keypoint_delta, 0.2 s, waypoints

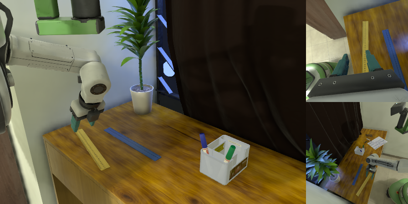R -248 442 820, -36 84 40, 75 1 66, 52. Camera 579, -1 41 91, 100 2 0

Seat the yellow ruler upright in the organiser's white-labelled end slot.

R496549524499488530509487517
